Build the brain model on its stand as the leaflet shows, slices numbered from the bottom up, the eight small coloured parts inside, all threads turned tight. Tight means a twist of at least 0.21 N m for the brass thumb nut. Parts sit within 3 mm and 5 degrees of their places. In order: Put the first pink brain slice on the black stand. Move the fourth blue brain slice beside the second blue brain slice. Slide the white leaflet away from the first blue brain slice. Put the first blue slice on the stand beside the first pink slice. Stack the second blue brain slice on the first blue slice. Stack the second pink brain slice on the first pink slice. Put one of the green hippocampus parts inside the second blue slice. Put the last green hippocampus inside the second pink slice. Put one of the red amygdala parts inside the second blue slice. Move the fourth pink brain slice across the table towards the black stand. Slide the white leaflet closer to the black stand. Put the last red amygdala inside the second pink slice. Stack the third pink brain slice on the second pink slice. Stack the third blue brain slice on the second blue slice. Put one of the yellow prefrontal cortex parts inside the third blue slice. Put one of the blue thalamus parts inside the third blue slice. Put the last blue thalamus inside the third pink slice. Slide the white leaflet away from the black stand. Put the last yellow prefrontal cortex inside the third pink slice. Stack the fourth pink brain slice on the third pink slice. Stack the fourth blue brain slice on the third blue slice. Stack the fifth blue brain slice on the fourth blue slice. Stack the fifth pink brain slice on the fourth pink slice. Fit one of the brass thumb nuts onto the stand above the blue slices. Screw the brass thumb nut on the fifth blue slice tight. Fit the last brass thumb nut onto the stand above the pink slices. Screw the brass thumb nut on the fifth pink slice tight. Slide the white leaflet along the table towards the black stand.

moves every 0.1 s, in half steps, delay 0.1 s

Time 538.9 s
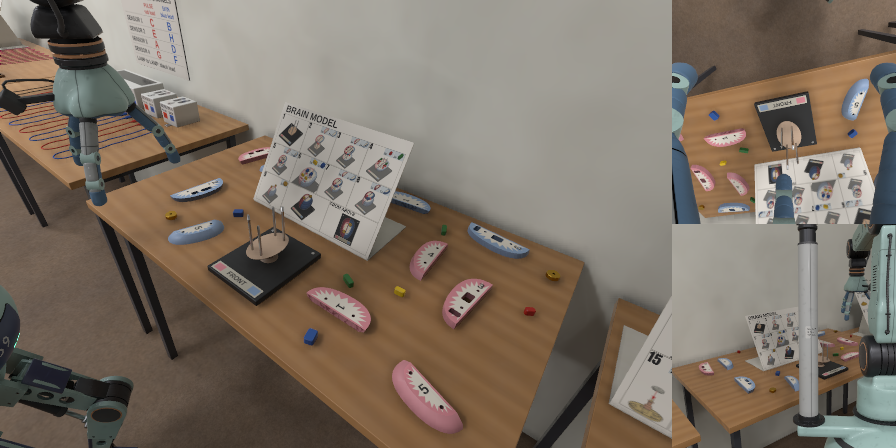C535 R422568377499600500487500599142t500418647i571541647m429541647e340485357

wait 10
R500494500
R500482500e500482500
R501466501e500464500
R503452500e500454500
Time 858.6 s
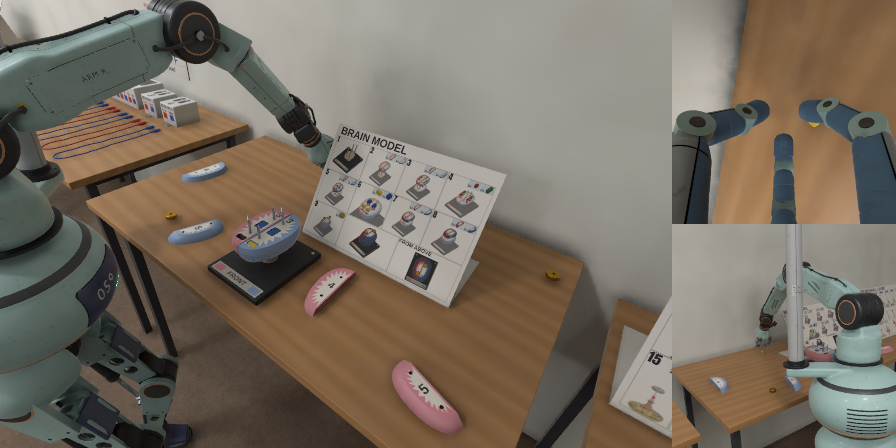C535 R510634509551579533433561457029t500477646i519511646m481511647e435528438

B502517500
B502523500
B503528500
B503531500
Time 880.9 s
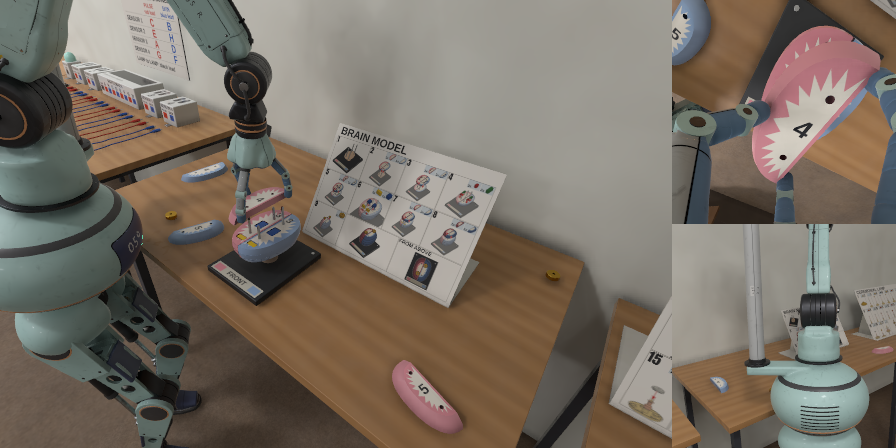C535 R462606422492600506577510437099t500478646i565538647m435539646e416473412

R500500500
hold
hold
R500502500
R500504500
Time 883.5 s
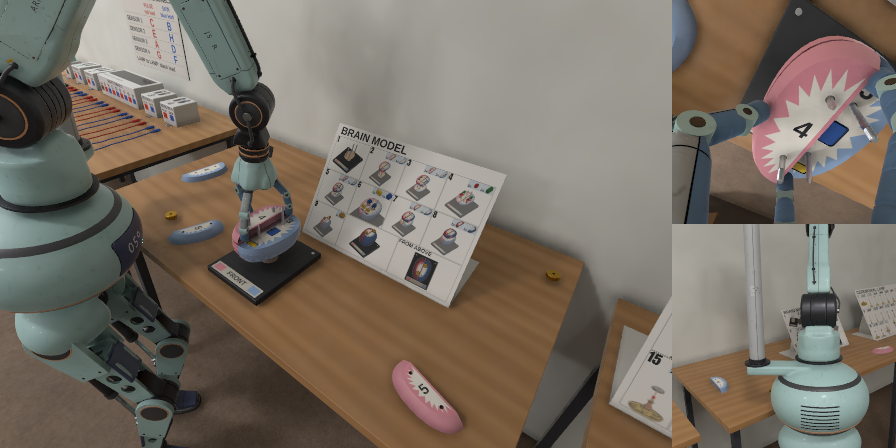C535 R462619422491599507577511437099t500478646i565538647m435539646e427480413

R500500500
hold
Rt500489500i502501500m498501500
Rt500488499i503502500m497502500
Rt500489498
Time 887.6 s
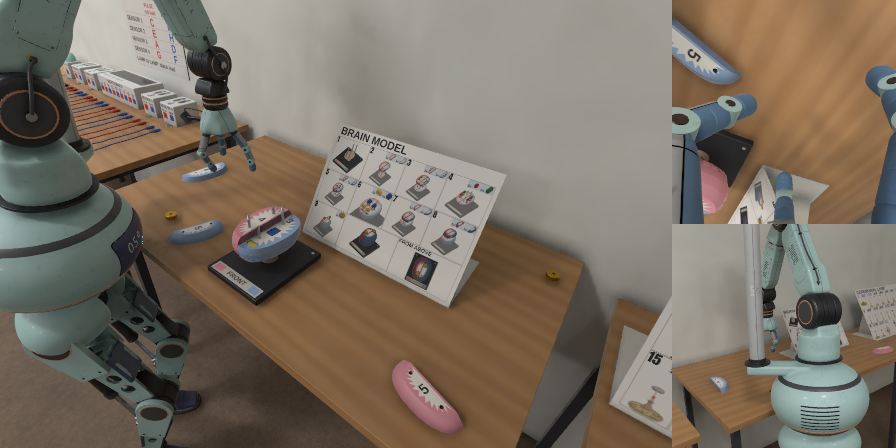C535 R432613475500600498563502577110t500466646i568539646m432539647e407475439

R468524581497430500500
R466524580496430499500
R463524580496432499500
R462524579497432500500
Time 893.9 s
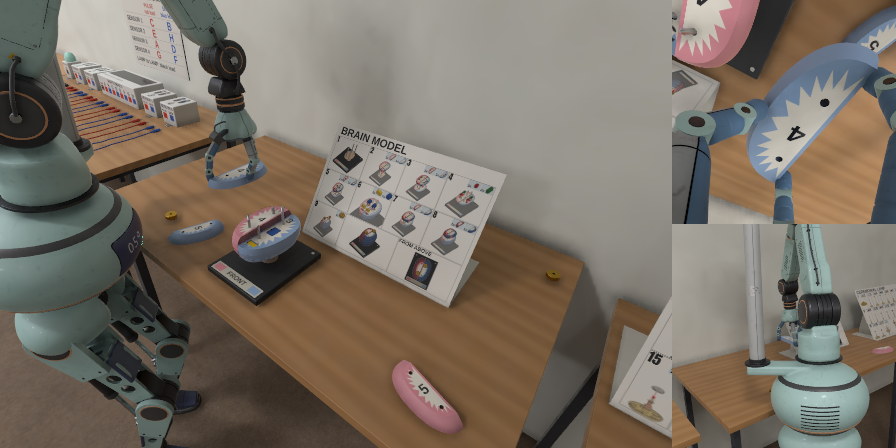C535 R454605442506600495425508566099t500476647i565537647m435537647e407470422

R569486398
R567490399499498499500
R560494409499498499500
R552500421
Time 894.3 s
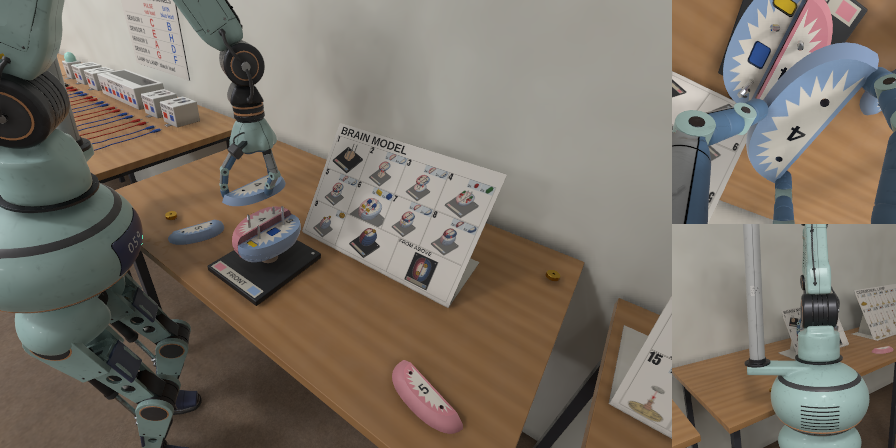C535 R468602421506600495423507564099t500476647i565537647m435537647e412471414

R539510441
R525516463
R513512482
hold
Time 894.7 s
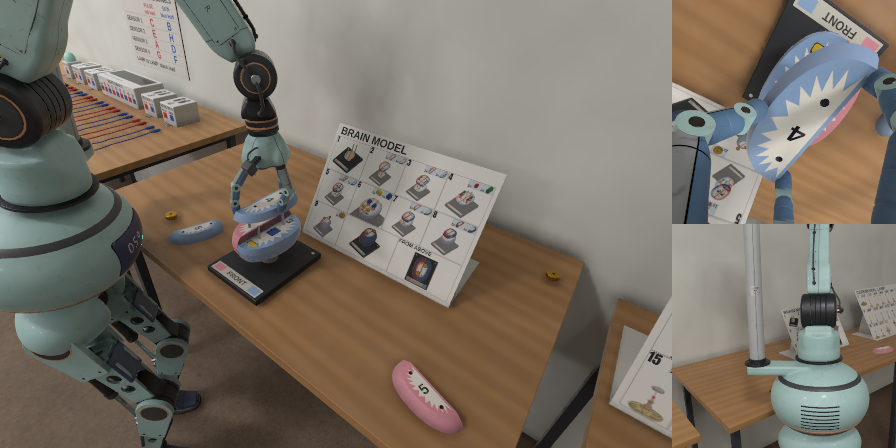C535 R474605413506600495423508564099t500476647i565537647m435537647e416473411

hold
hold
R500502500499498499500
R500506500497498497500
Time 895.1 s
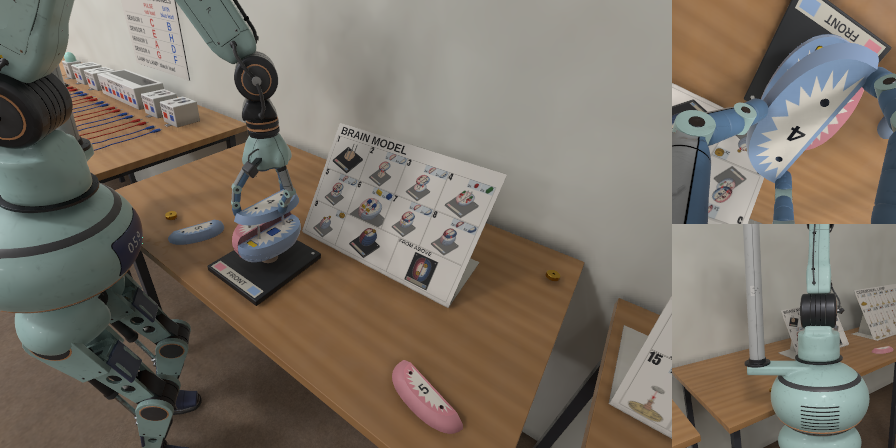C535 R474605412506600494423509563099t500476647i565537647m435537647e417474411

R500510500497500497500
R501510501
R500510500
R500508500
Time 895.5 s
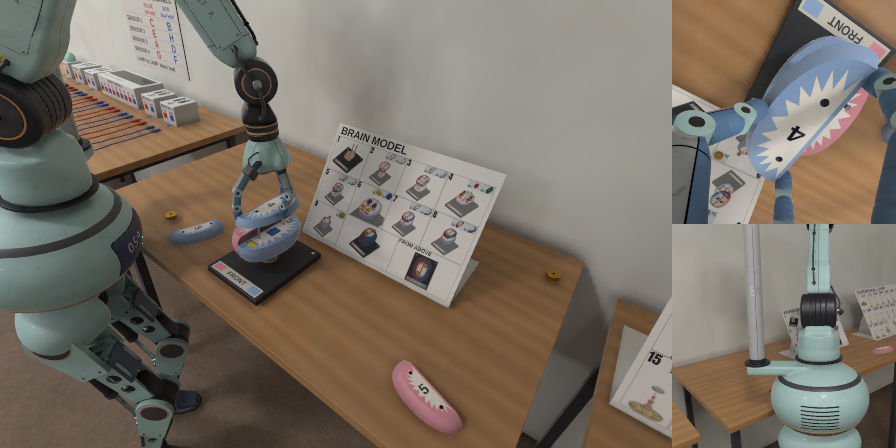C535 R474607412508599493423510563099t500476647i565537647m435537647e418474412

R500508500
R500510500
R500510500
R500510500
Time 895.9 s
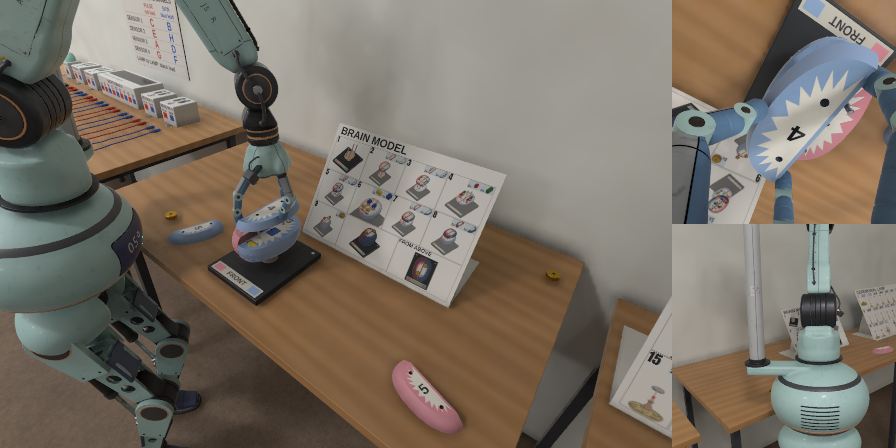C535 R474609412508599493423511563099t500476647i565537647m435537647e419475412

R500510500
R500510500
R500508500
R500510500
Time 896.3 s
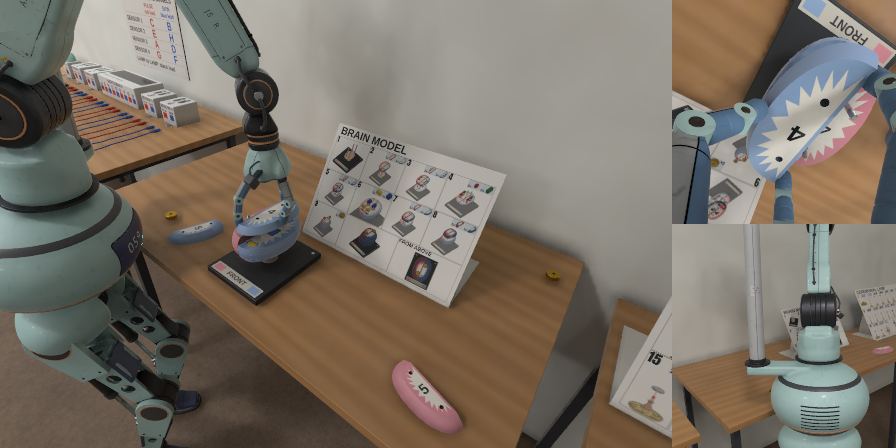C535 R474612412508599493423511563099t500476647i565537647m435537647e422477412

R500508500
hold
hold
R500514500
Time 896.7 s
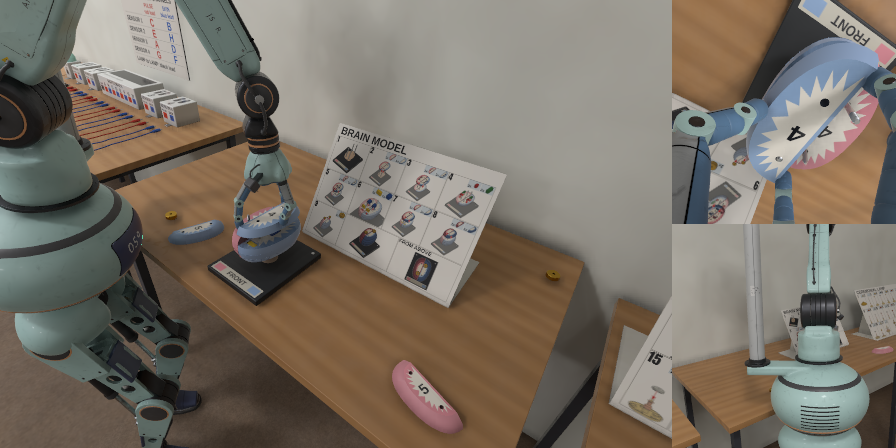C535 R474613412508599493423511563099t500476647i565537647m435537647e422477412

R500526500
R500518500
hold
hold
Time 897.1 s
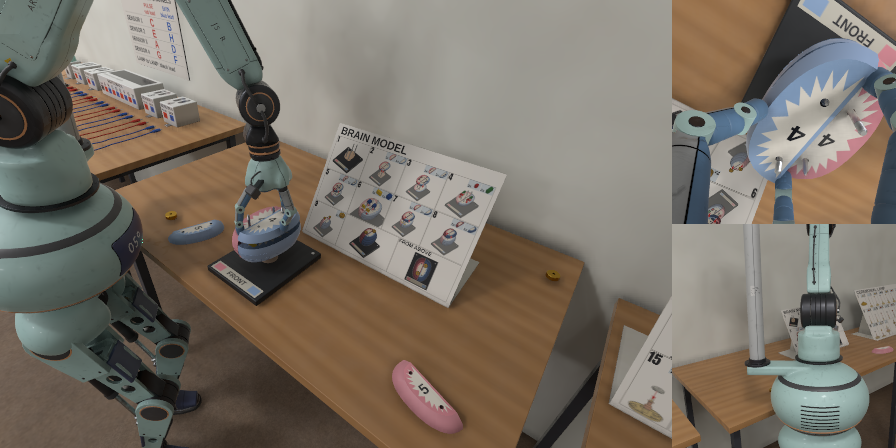C535 R474616412507599493423510563099t500476647i565537647m435537647e425479412

Rt500489500i503502500m497502500
R500500500t500488499i502501501m498501501
Rt500489498
Rt500490499i503501500m497502500
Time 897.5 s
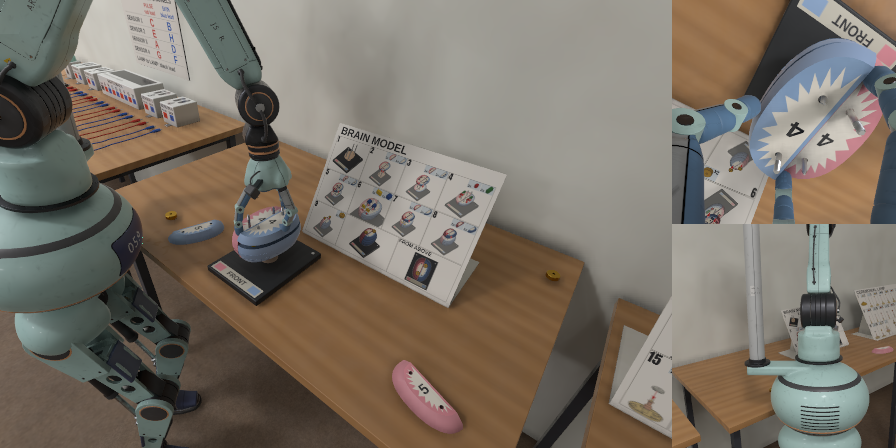C535 R474616412508599493423511563108t500467646i567538647m433538647e425479412

Rt500498500i501501499m499501499
Rt500502501
hold
hold
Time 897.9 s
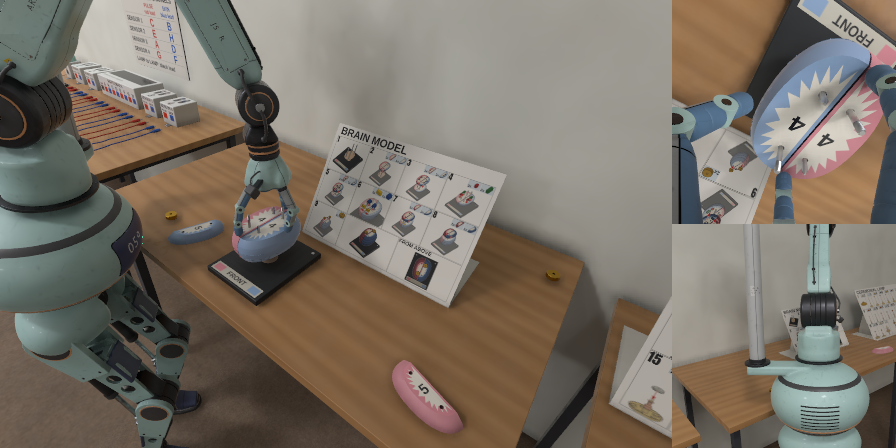C535 R474616412508599493423511563111t500465646i568539647m432539647e425479412

Rt500502500
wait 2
R500480500
R500460500
R500448500
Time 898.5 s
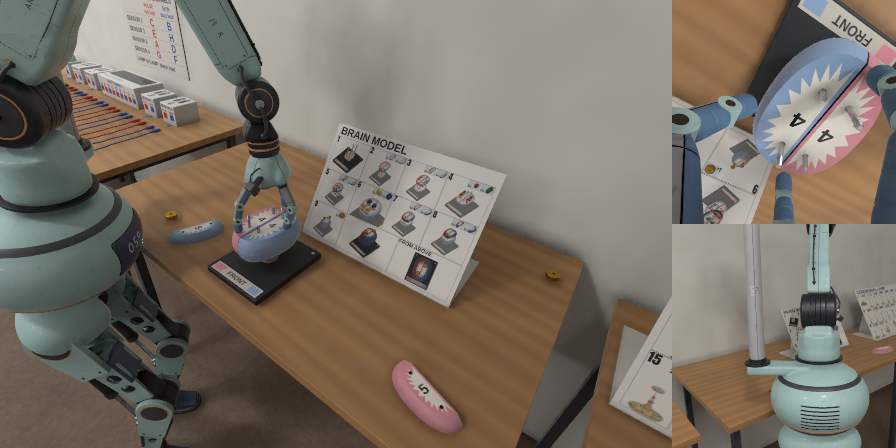C535 R474613412508599493423511563111t500466646i568539647m432539647e424478412

R500446500
R500464500
hold
R500500500
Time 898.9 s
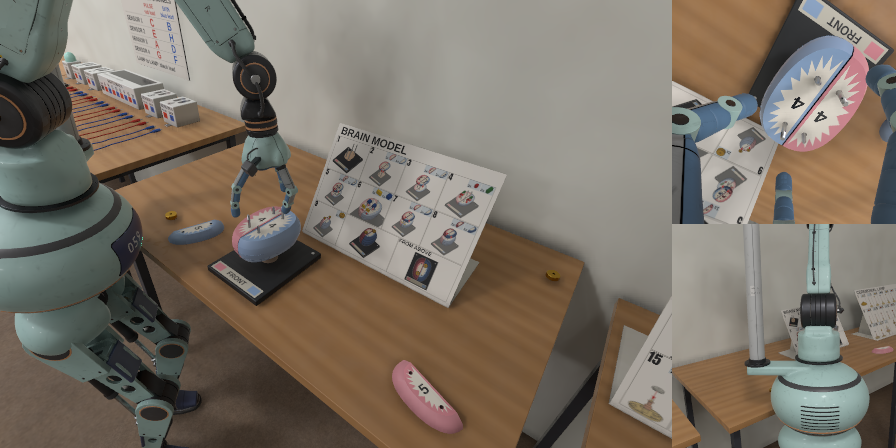C535 R474604412508599493423511563111t500466646i568539647m432539647e416473411

hold
R497498503
R489492515
R475486531500502500500
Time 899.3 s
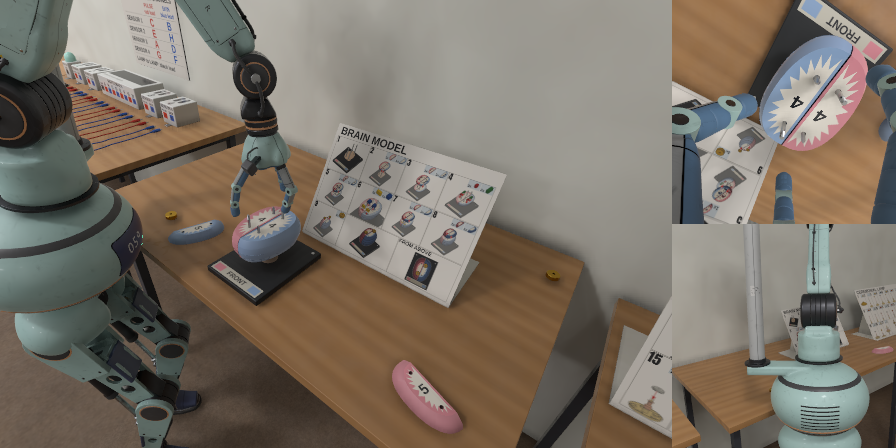C535 R474604413508599493423510563111t500466646i568539647m432539647e416473412

R455492556501504501500
R436502577501506501500
R424514593503508503500
R418520601503510503500
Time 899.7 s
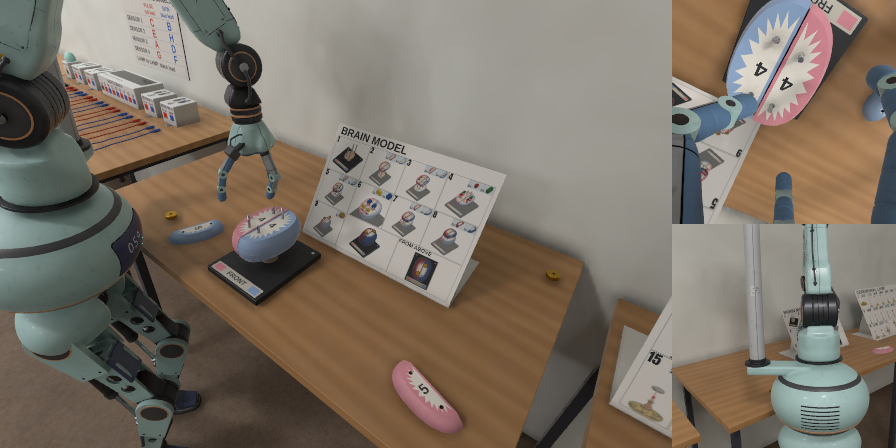C535 R460604429507600493426510566111t500466646i568539647m432539647e409470417

R416524602506510503500
R415528604506510503500
R415530604504510504500
R415532607504510504500
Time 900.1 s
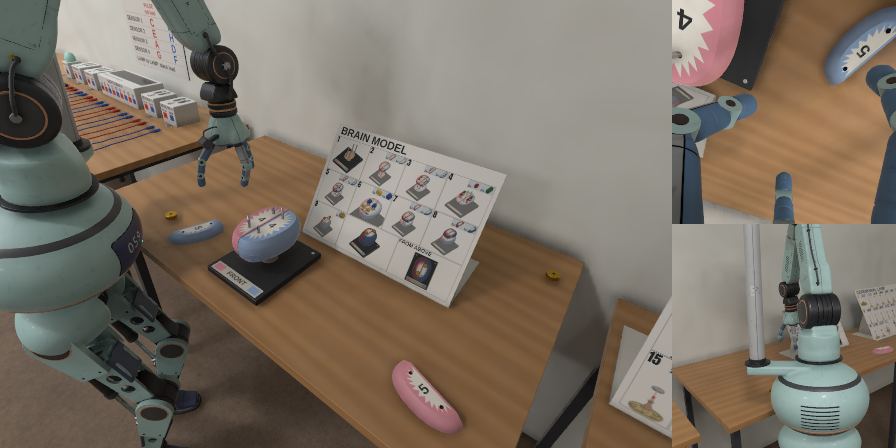C535 R442609451505600494431508572111t500466646i568539647m432539647e406471428

R415532604506512505500
R414534603506512505500
R414534605506510505500
R415536604504510504500
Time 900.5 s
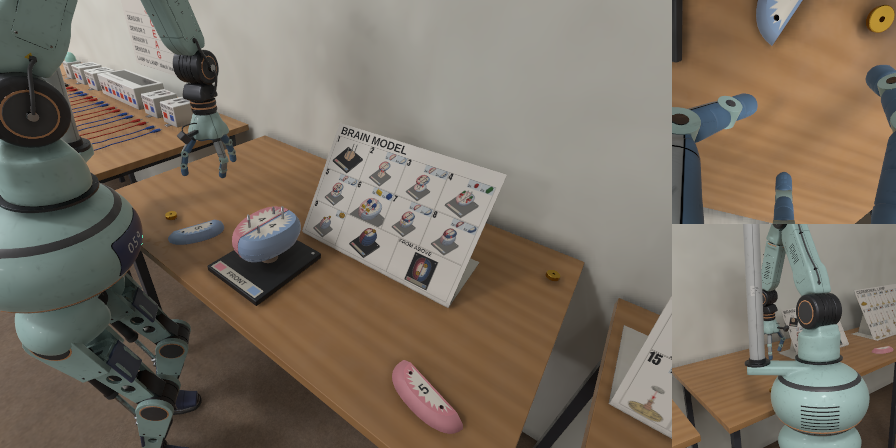C535 R424616473503600496437505578111t500466646i568539647m432539647e404475443

R415538604504510504500
R416538602507510504500
R418540601507510504500
R422542596504510504500
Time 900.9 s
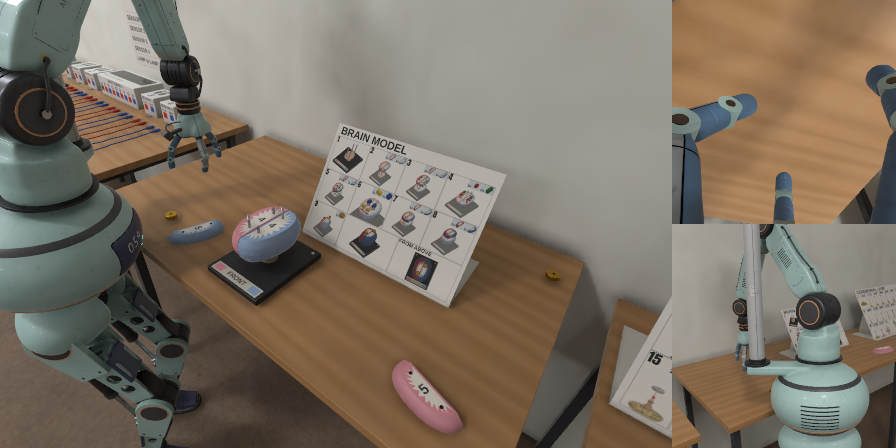C535 R408623492502600498442503582111t500466646i568539647m432539647e400480456

R432542584503508505500
R443540570503506503500
R460536548
R476532530503502503500
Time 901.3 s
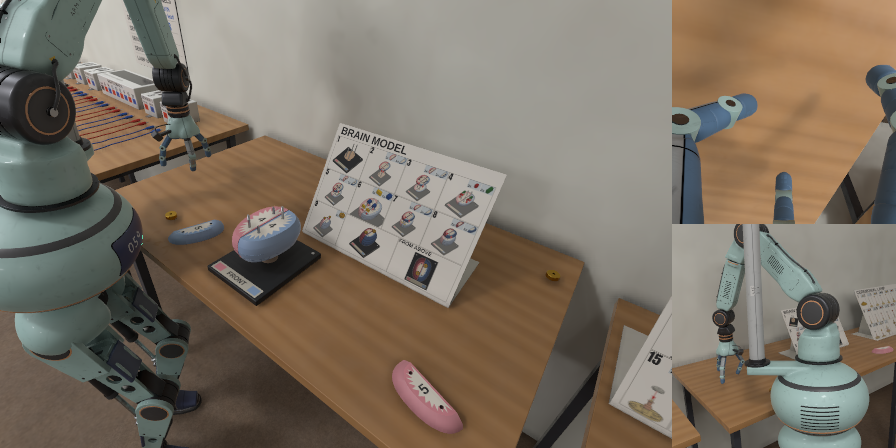C535 R394633509501600499447501585111t500466646i568539647m432539647e392491473

R489520515
R496508504
hold
R500500500
